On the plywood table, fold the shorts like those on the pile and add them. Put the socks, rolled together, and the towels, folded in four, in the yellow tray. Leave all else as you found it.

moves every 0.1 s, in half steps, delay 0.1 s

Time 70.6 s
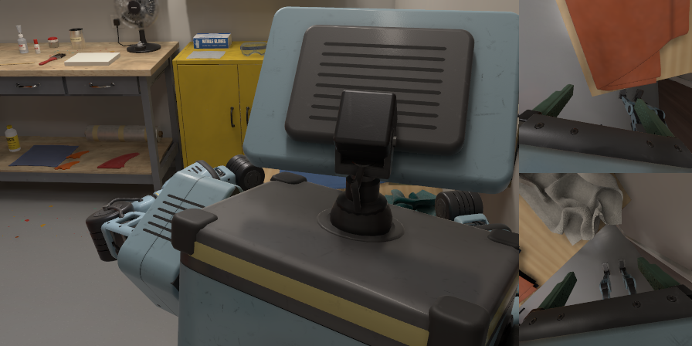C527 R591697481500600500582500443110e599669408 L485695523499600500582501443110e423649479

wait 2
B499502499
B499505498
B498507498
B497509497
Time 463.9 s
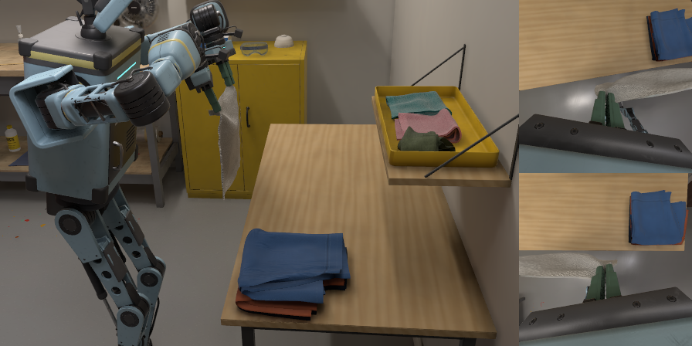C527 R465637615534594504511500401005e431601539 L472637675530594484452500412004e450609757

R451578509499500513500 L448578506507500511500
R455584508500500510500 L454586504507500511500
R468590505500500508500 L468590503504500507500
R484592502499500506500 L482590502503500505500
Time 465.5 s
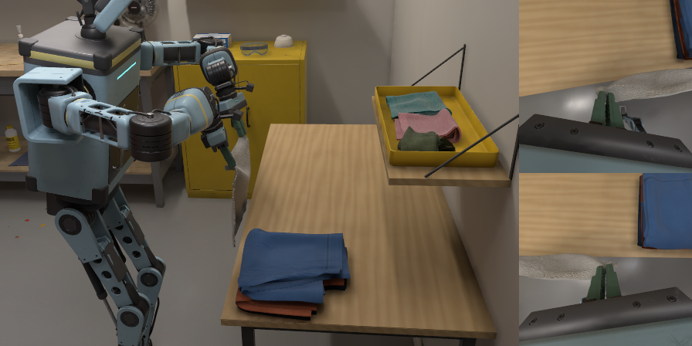C527 R477680615538592504512500401005e433624539 L484680674533592482453500412004e450630758

R576498491501500487500 L576498491493500487500e508502490
R574500491501500487500 L574502491493500489500e507506486
R572500492501500487500 L572502492496500491500
R568504493502500489500 L566504493496500491500
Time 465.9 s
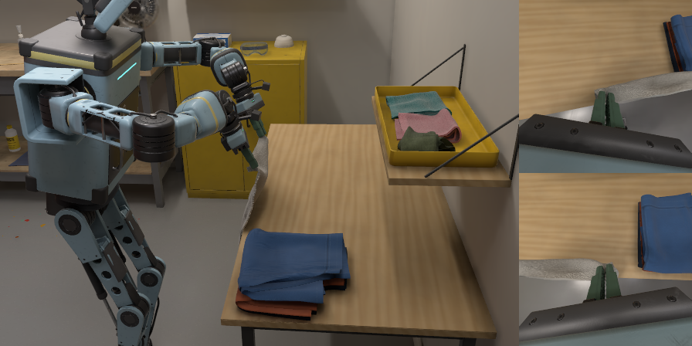C527 R494680613546588505511500401005e435625541 L501680672541588478452500412004e452631755

R564512494502500491500 L564510494496500493500
R562512494500500492500 L562512492496500493500
R562514492500500492500e510506518 L562514492496500493500
R560518493502500491500e510508518 L562518492496500491500
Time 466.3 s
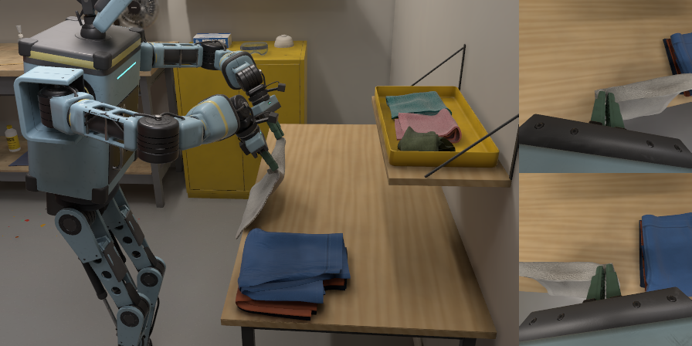C527 R508682611552585506511500401005e437627545 L514683670545586475452500412004e454634750

R560518493502500491500 L560518493496498491500
R560522493500500492500 L560522493496498493500
R564526494500500492500 L564526494496500493500
R568534493502500491500 L568534493496500493500e512514464
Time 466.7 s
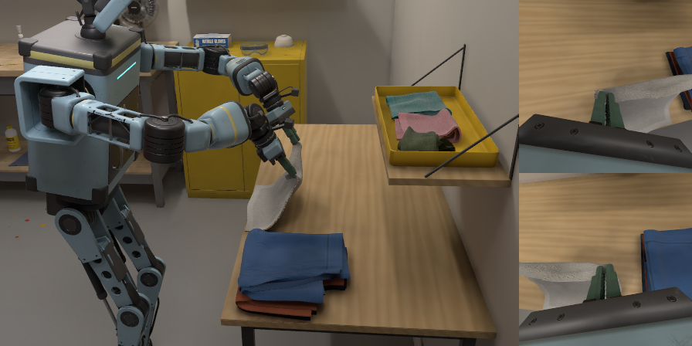C527 R521687610557582506511500401005e440631550 L528687669550582473452500412004e456637744

R570542492502500491500 L570544492496500493500e513518456
R572548490500500490500 L572546490496500491500e511524450
R568548493500500490500 L566548491494500491500
R560548493500500492500 L560548493496500493500
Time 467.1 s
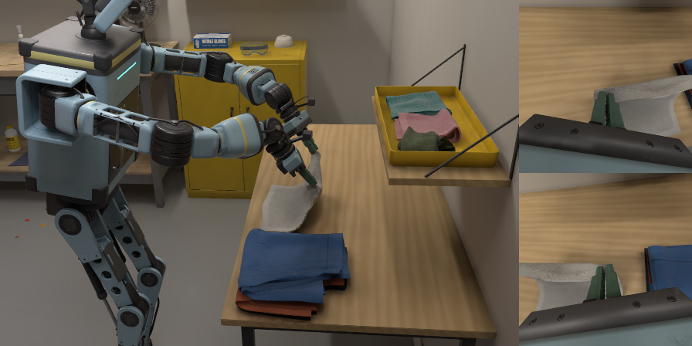C527 R537696608562578507511500401005e443638560 L543696667555578470452500412004e458642733

R550538495502500491500 L550540495496498493500
R536528496502500491500 L536528496496498493500
R518516498 L518516498
L506504499500500498500
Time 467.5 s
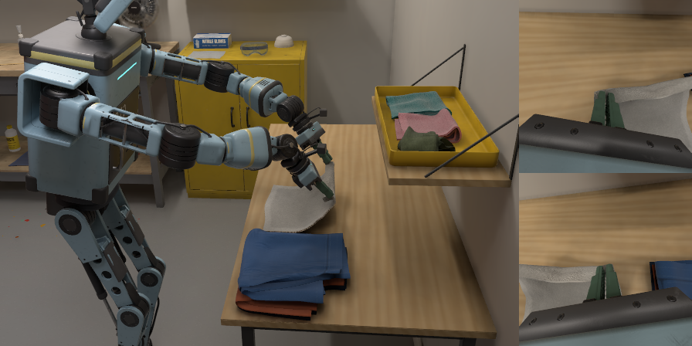C527 R546704607566575508511500401005e444643568 L553704666558575469453500412004e459646725

hold
hold
hold
hold
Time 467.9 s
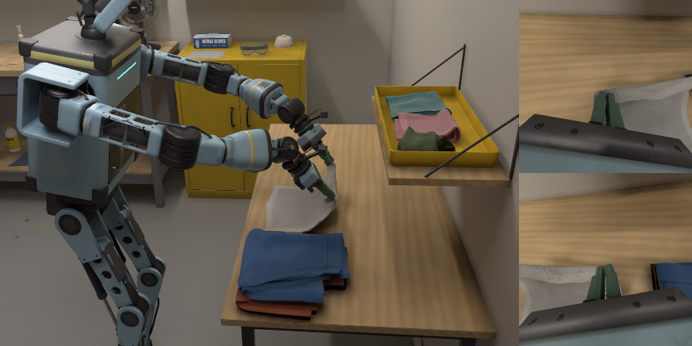C527 R547704607566575508511500401005e444643568 L553704666559575468452500412004e459646725

hold
L502500502
hold
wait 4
R472490502497500507500e497482476 L470490503503500505500
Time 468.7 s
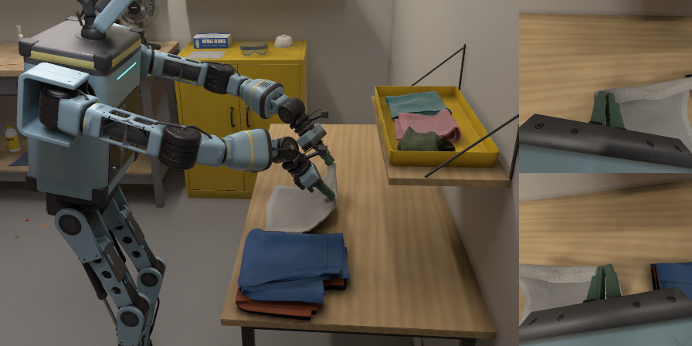C527 R546704607566575508511500401005e444643568 L553704666558575468452500412004e459646725

R444482507497500515500e494472456 L442482507507500513500
R436478506498500517500e492474455 L435478511507500515500
R436490506500500516500e492484463 L438488508507500515500
R444494505499500515500 L444494507507500513500
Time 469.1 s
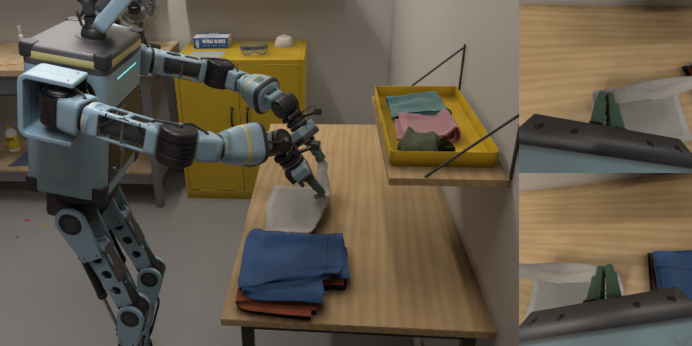C527 R536701608559580507512500401005e442638559 L542701667552580472452500412004e458643734

R446496506499500515500 L446496506507500513500
R446502506499500513500 L448502506507500511500
R446506506498500511500 L450506505504500509500e495492522
R444512507498500511500 L448512506504500509500
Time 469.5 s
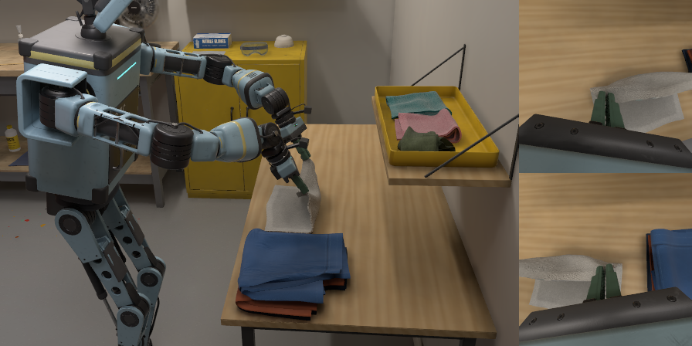C527 R524700609551586506511500401005e440636554 L531701668546586475452500412004e457641740

R442520505498500511500 L445518509504500509500
R431534505498500511500e487508478 L436534506504500509500
R426546507500500508500e484514477 L430546508504500507500
R438548506e485520481 L442548505
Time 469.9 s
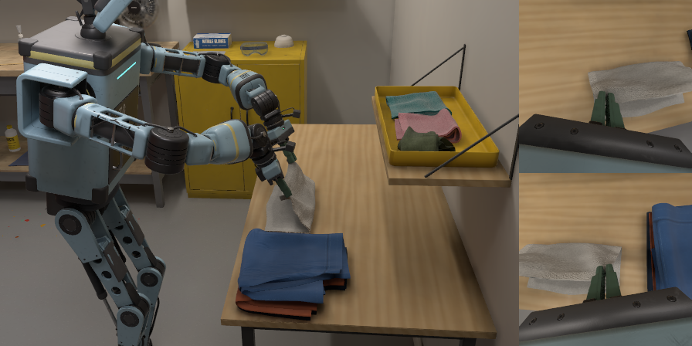C527 R510706611545589505511500401005e438638549 L518706670540589478452500412004e454643745

R458546503500500498500 L462544505500500500500
R474540504501500496500 L474542504499500496500
R480542501501500496500 L482540504
R482548500501500496500 L484548504497500497500
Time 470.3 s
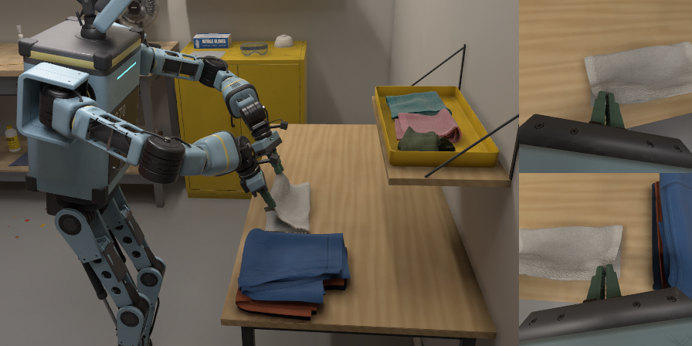C527 R501715611546589505511500401005e435644547 L509716671541589478452500412004e451648748

R486552501501500496500 L486552501497500497500
R490548500499500496500 L488548503497500495500e490522500
R492538502499498496500 L492538502
R496522501 L496522501
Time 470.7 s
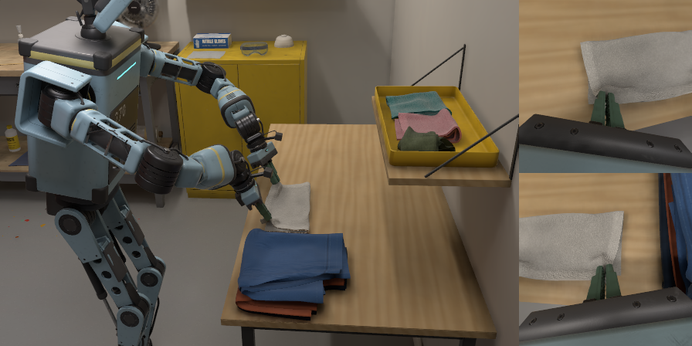C527 R498726612549587505511500401005e433650548 L507726671543587476452500412004e449653748

hold
hold
hold
R501500494500502500513 L502502508500500498514
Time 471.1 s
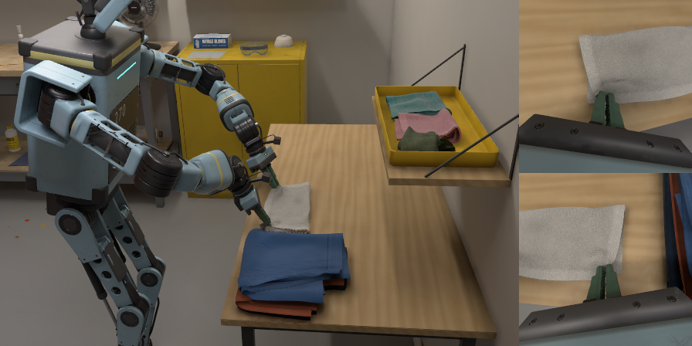C527 R498728612549587506512500401005e433651548 L506728671543587476452500412004e448654747

R501500485500502500527 L503500514500500498528
R500498484e497490486 L504498516
R497490486500498500509e497486486 L501490514500500502512
R488466492500498502500e498476480 L489466513501500504500
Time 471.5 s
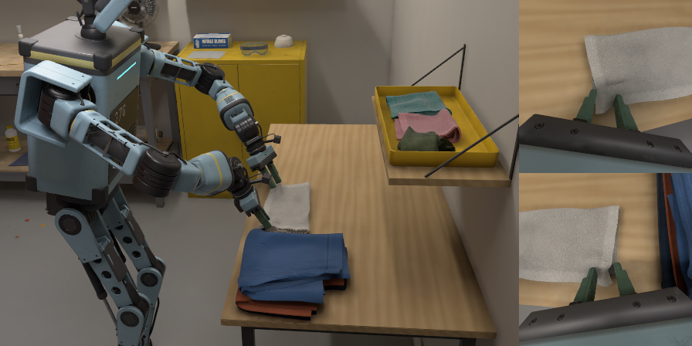C527 R498727609549587506512500401036e432649546 L507727674543587476452500412036e448653750

R477440497499500506504e499464478 L476440510504500507504
R466428502498502511500e501458479 L461430507506500509500
R460426505499500515504e502456481 L457426508507500511504
R462438505499500515500e503462487 L457436508507500513500
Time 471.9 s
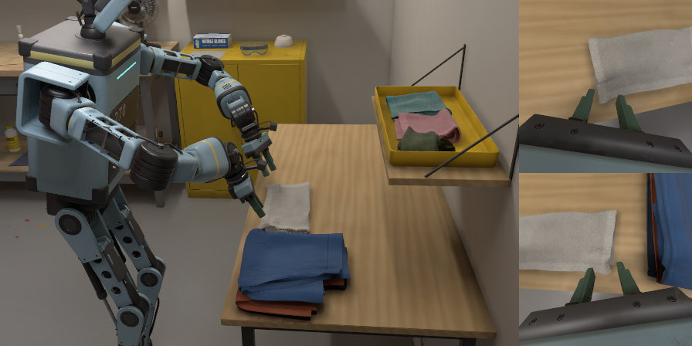C527 R491713609543590505512500401044e432641541 L499713676538590479452500412044e448645755

R468450505499500515500 L464450506507500513500
R482472502 L478472503
R494490501
R498500500498500502500 L500500500500500502500
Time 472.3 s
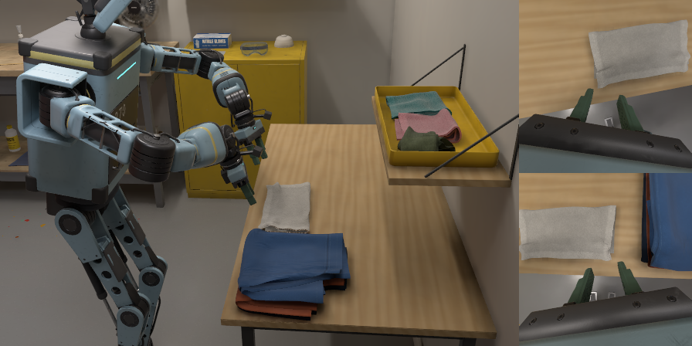C527 R487706609537593505512500401044e432637539 L494706677533593482452500412044e448642757

hold
hold
B501500500
B508501500
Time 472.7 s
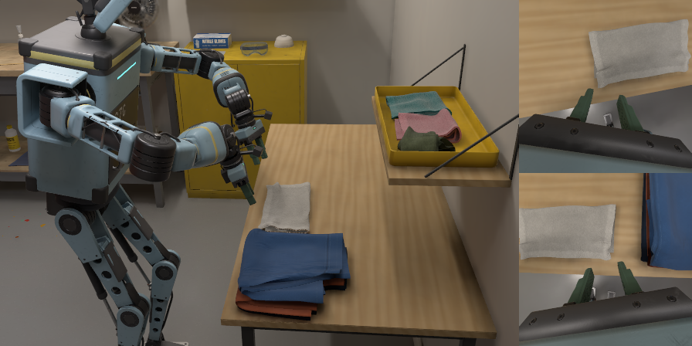C527 R487706609537593504512500401044e432637540 L494706677533593482452500412044e448641757

B520503500
R506504501500500500500 B534504500
B546506501
B555507501
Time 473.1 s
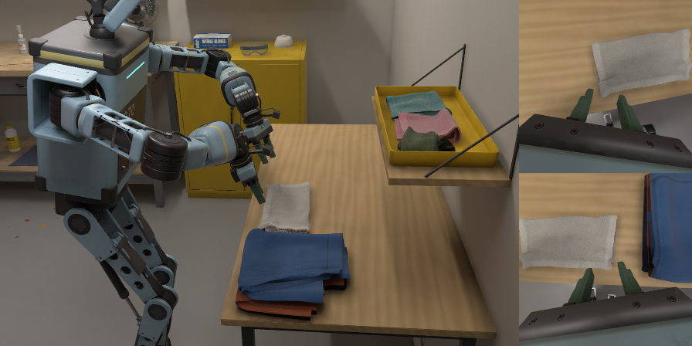C527 R500706609537593504512500401044e446637540 L507706677533593482452500412044e461641757

B560508500
B560508500
B557508501
B550507501
